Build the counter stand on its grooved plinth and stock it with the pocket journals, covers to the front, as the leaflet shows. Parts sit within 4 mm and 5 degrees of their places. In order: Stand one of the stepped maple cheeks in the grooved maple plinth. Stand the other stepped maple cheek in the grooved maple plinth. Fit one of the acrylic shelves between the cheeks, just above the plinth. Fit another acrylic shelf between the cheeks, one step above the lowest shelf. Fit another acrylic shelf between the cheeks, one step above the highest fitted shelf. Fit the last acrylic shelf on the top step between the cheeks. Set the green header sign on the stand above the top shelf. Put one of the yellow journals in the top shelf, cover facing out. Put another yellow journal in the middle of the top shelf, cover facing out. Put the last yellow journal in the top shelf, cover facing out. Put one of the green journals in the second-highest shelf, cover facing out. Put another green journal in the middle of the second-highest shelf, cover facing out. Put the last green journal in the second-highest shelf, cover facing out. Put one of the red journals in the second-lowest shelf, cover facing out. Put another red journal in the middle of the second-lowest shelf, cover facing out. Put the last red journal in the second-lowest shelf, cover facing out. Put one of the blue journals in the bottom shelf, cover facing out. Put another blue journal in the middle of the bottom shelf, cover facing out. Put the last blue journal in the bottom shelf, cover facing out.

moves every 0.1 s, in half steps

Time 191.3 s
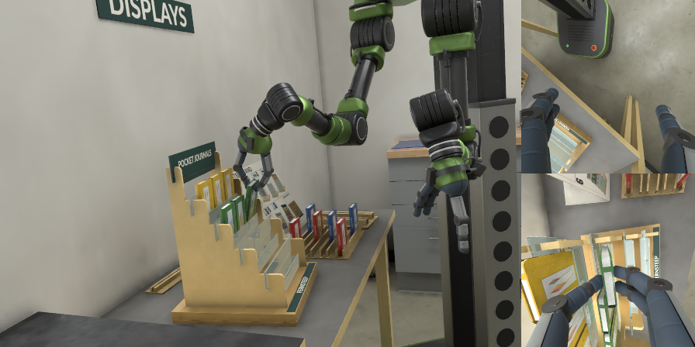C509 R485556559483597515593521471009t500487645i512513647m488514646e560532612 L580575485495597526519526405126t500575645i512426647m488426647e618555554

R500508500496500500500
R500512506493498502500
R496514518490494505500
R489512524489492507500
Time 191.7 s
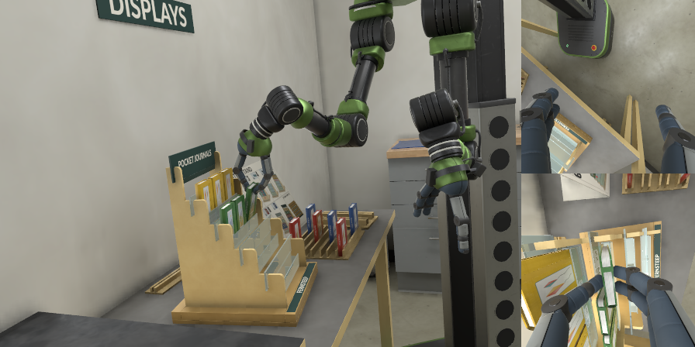C509 R484558560482598511594521472009t500487645i512513647m488514646e560533614 L580575484495597526519526405126t500575645i512426647m488426647e618555554

R483514523
R480516518
R485518512499498502500
R489516507
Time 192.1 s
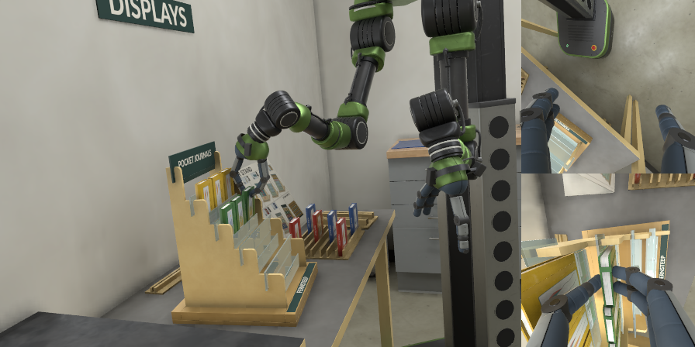C509 R481561562480598508594521473009t500487646i512513646m488513645e560535617 L580575485495597526519526405126t500575645i512426647m488426647e618555554

hold
hold
hold
hold
Rt500505498i500496499m500497499
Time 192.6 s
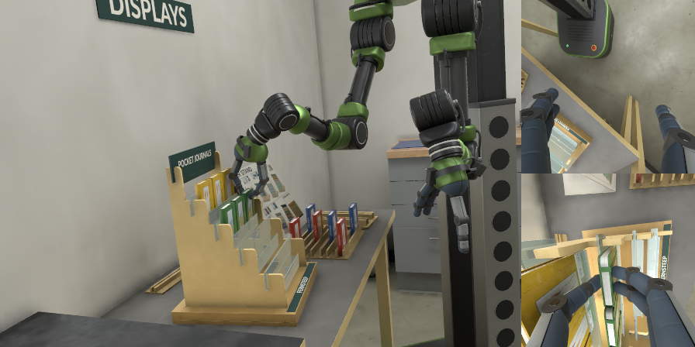C509 R481562562480598508594521473010t500486646i512512646m488513645e560536617 L580575485495597526519526405126t500575645i512426647m488426647e618555554

R501496503t500501500i500499500m500499500
Rt500499500i500502500m500502500
R502490501t500498499i500503500m500503500
R504474501t500497499i500504500m500504500
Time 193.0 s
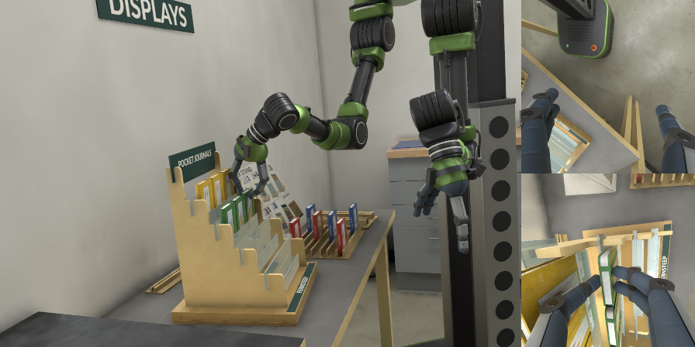C509 R480561562480598508594522473014t500484646i512515646m488515645e560536617 L580575485495597526519526405126t500575645i512426647m488426647e618555554

R509458503497500501500t500491499i500508500m500508500
R532450516493498502500i500508500m500508501
R558456532487498501500t500494500
R586476551482498502500
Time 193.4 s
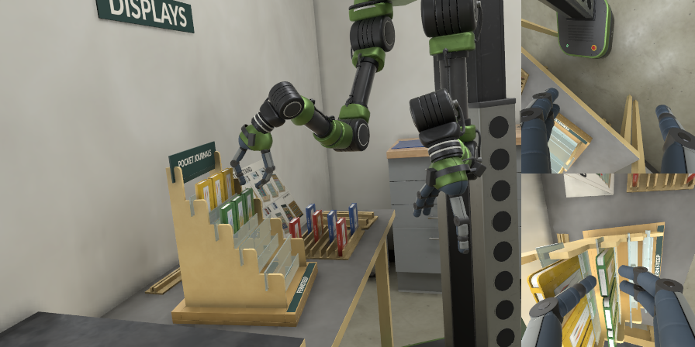C509 R486555564479598504594521473030t500475645i512523646m488523646e562537619 L580575484495597526519526405126t500575645i512426647m488426647e618555554

R606496565483498500500i500502500
R614514572485498501500
R618526573485500499500
R614540572487502495500
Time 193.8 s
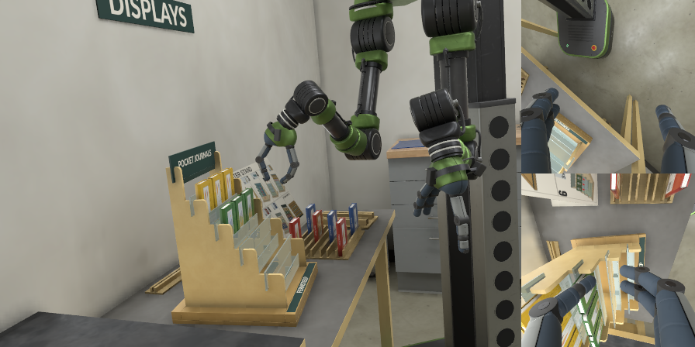C509 R503557575478597495594519472032t500475645i512524646m488523646e574547632 L580575485495597526519526405126t500575645i512426647m488426647e618555554

R610552571488504491500
R605564567489504490500
R604570566487506489500
R602574563488508487500
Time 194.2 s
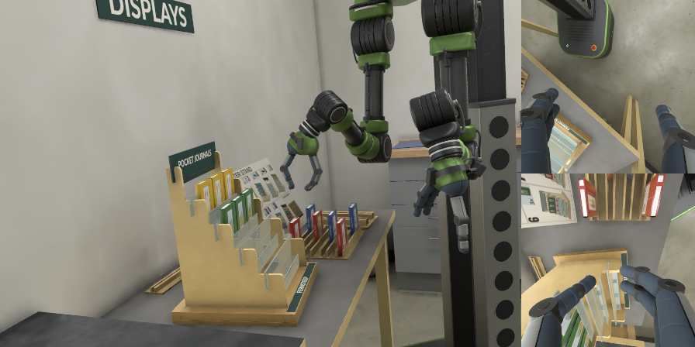C509 R520567585483598489594513468032t500475645i512524646m488523646e587553648 L580575485495597526519526405126t500575645i512426647m488426647e618555554

R605572562486508486500
R603574562486508486500
R603576562485506488500
R596578559487504489500
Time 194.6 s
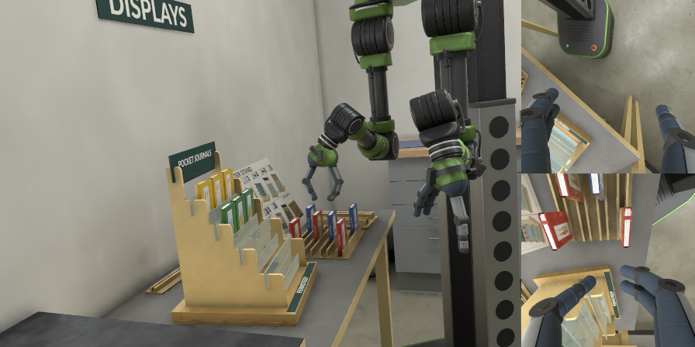C509 R536579594489598482593504464032t500475645i512524646m488523646e598555665 L580575485495597526519526405126t500575645i512426647m488426647e618555554

R587578553487504489500
R566572541489502490500
R545562529493502491500
R526542516
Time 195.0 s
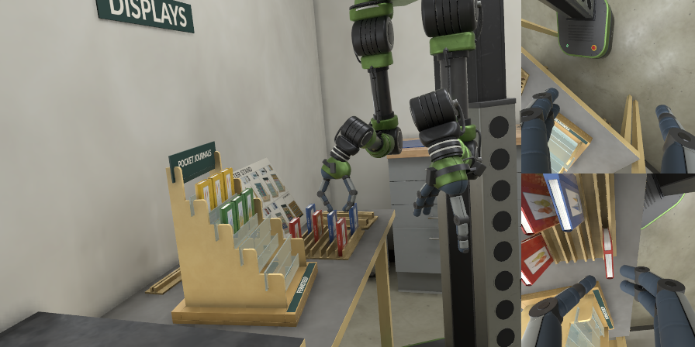C509 R546590601494597477593497463032t500475645i512524646m488523646e606552680 L580575485495597526519526405126t500575645i512426647m488426647e618555554

hold
hold
hold
hold
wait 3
